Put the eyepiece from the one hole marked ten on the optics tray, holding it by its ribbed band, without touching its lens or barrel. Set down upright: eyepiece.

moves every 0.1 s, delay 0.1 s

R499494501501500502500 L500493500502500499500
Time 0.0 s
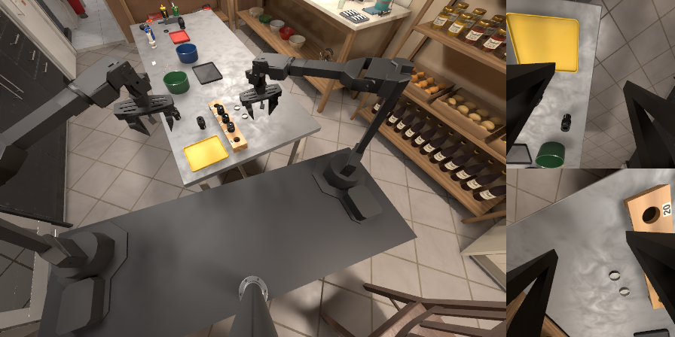C560 R507629384501600499405501468066 L423611347499600499405499468066

R496492502503497503500
R491490504506493506500
R481492506509488508500
R471497508510485510500
R461502510511483510500
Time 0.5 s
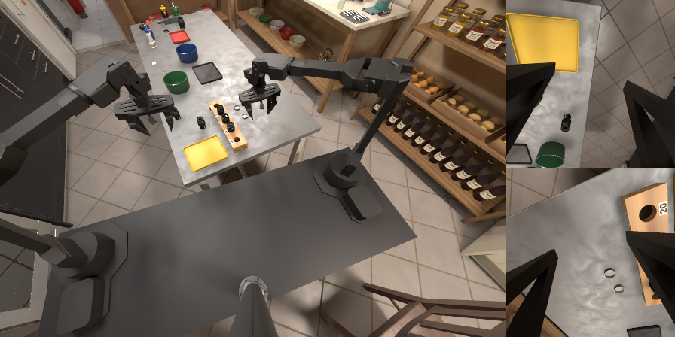C560 R505629386498600503407500462066 L423611347499600499405499468066

R454507512511481511500
R449508514512481511500
R447508514512481512500
R450508513512482511500
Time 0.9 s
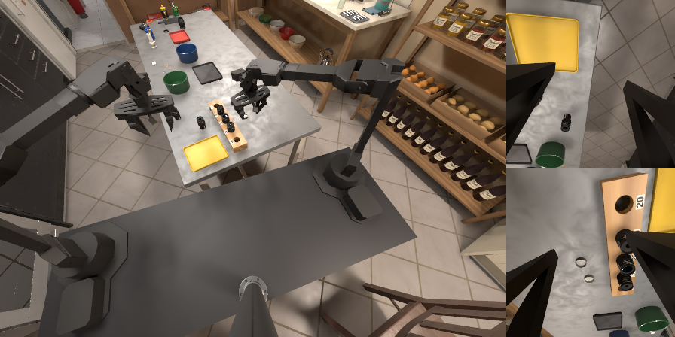C560 R491633389486598513419496442066 L423611347499600499405499468066

R456508512511483511500
R467508509509485509500
R479509507507489507500
R488507504505493504500
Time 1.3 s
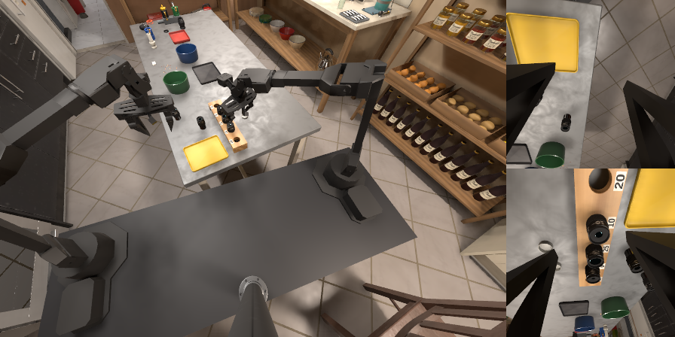C560 R480637392475595519430495429066 L423611347499600499405499468066

hold
hold
hold
R498498500
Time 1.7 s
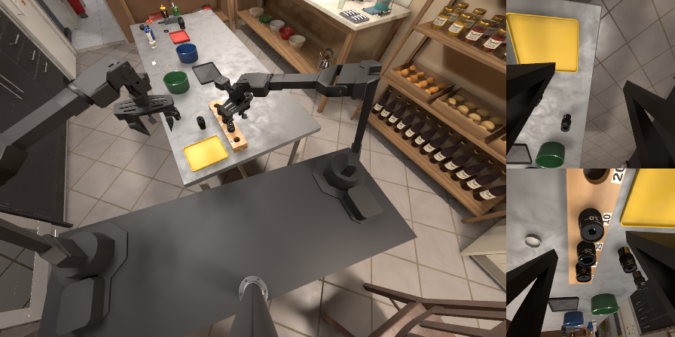C560 R477640393471594521434496425066 L423611347499600499405499468066

R496504502
R493513504501500501500
R487525509
R482534513502501502500
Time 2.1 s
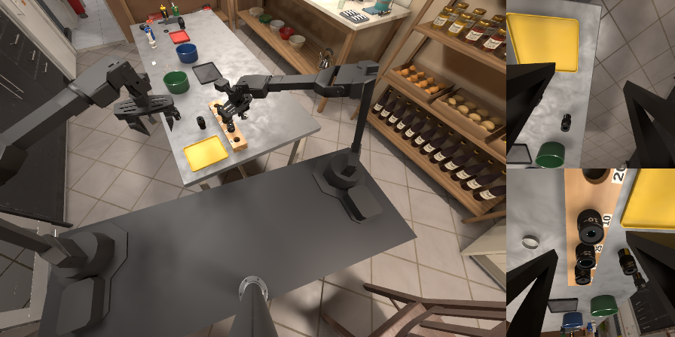C560 R476643393471594521434496425066 L423611347499600499405499468066

R481534515
R482528515
R486520513
R489513511
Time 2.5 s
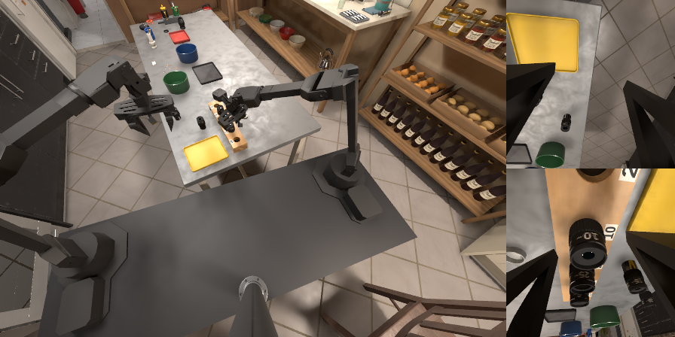C560 R472656396472594521434497425066 L423611347499600499405499468066

R492505508
hold
hold
R495493505
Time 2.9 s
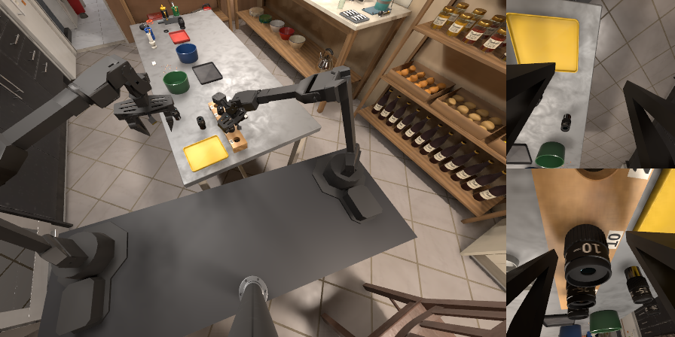C560 R471660397472593521434497425066 L423611347499600499405499468066

R495493505501501502460
R495492505501501502460
R496492505501501502460
R495492503501500502490
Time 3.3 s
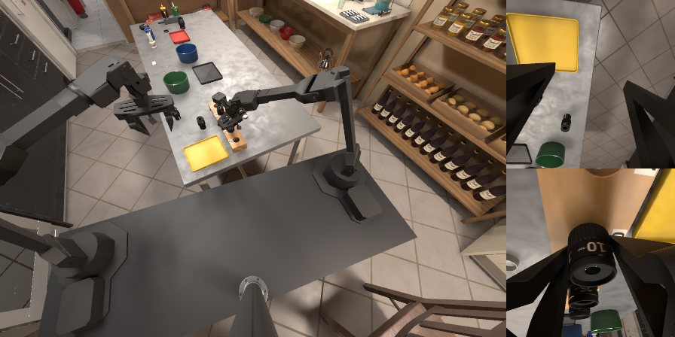C560 R471660398472593521433497425037 L423611347499600499405499468066

R495490503501500503490
R495478503502500504490
R494465503
R494454503502499505500
R493444502
R489439498
R485441492502499505500
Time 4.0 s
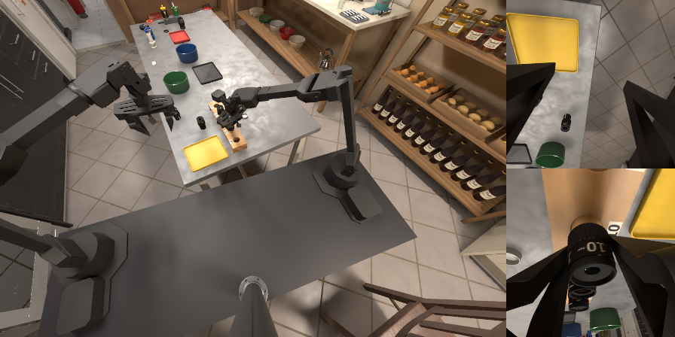C560 R471654398472594521434497425037 L423611347499600499405499468066

R475453479502496504500
R465467465501493503500
R456477454502491503500
R451488449501489502500
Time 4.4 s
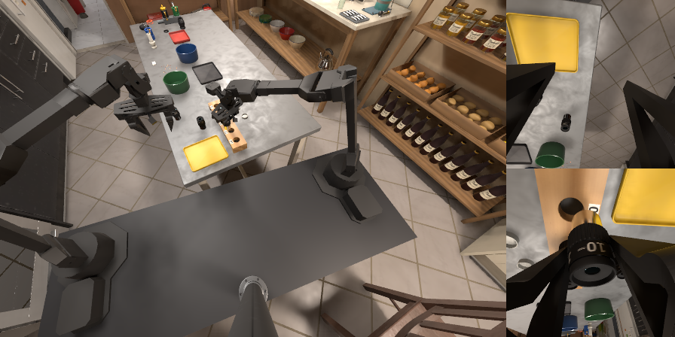C560 R465644392470593520437496423037 L423611347499600499405499468066

R452499449501488501500
R456507454501488502500
R466520463501489502500
R476530473500490501500
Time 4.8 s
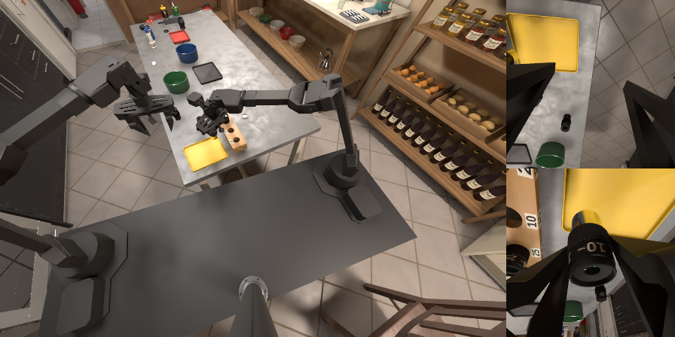C560 R452646377469594516446497416037 L423611347499600499405499468066

R485530485500492501500
R490523494500495502500
R493510499
R496503500
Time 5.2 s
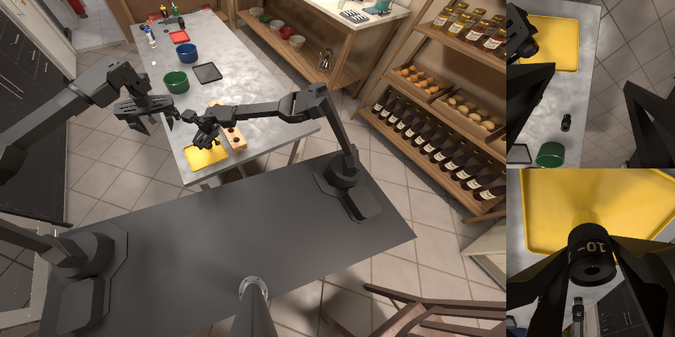C560 R447658370468594513454497411037 L423611347499600499405499468066

hold
hold
R498500501
R498505501
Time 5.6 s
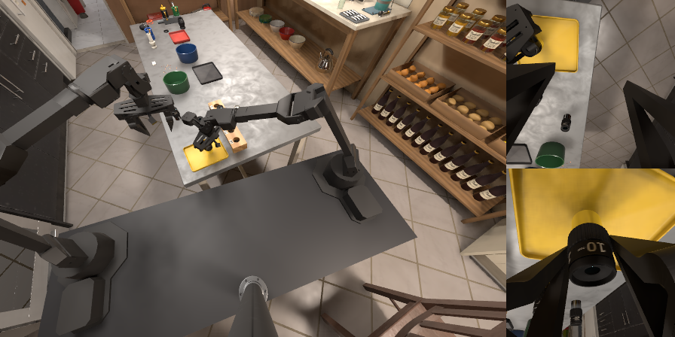C560 R447660370468594513455497411037 L423611347499600499405499468066

R499509501
R498509501
R498504501
hold
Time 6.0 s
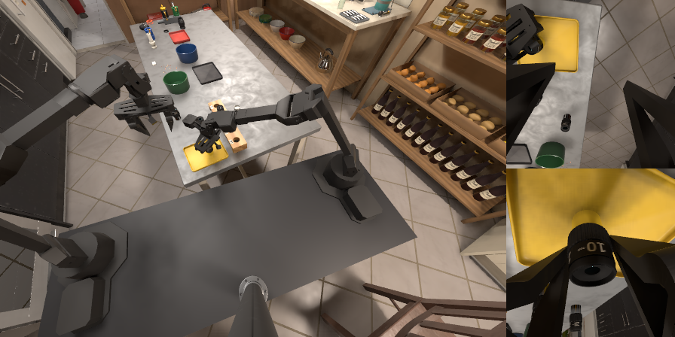C560 R447663370468594513455497411037 L423611347499600499405499468066

hold
hold
R500500501500500500529
hold
hold
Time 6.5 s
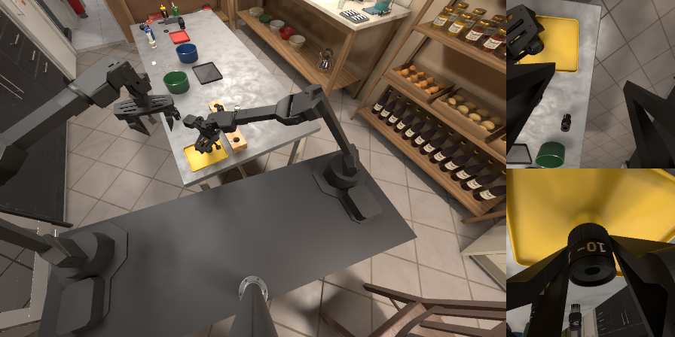C560 R446663370467593513455496411037 L423611348499600499405499468066

hold
R500487501500500502500
R500471499501500504500
R505453497501500505500
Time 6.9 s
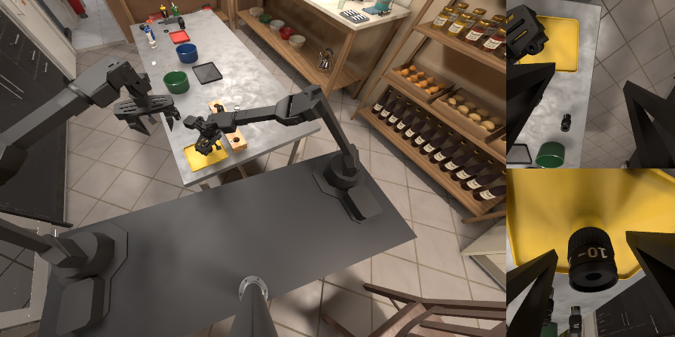C560 R447665370468594513455497411066 L423611347499600499405499468066

R510434496
R518424494
R530427492
R534437492
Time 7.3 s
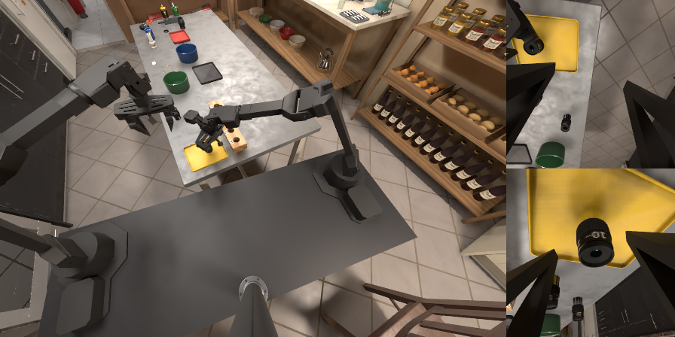C560 R452652368467593513455496411066 L423611347499600499405499468066

R531449493
R521462496
R512473498
hold
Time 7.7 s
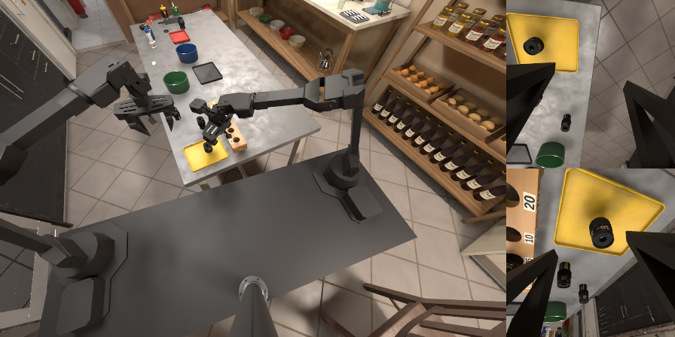C560 R461642366466593513455496411066 L423611347499600499405499468066

hold
hold
hold
hold
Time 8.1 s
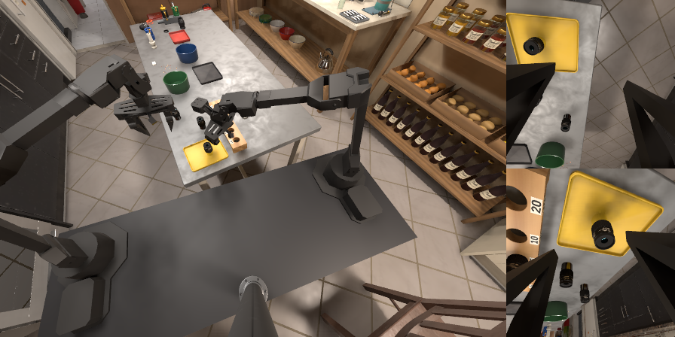C560 R462641366467593513455496411066 L423611347499600499405499468066

hold
hold
hold
hold
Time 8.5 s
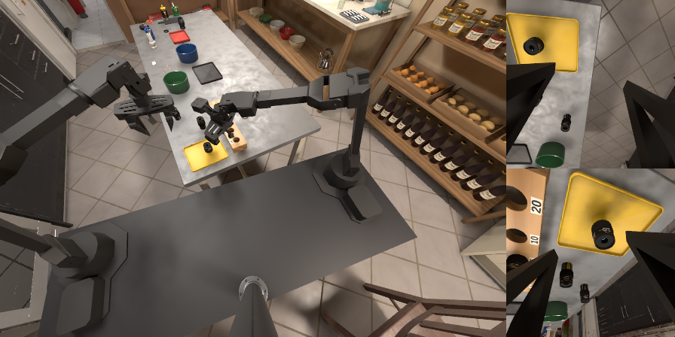C560 R462641366467593513455496411066 L423611347499600499405499468066

hold
hold
hold
hold
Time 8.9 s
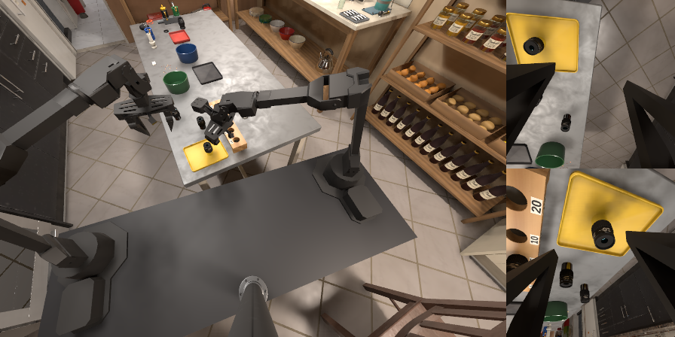C560 R462641366467593513455496411066 L423611347499600499405499468066

done
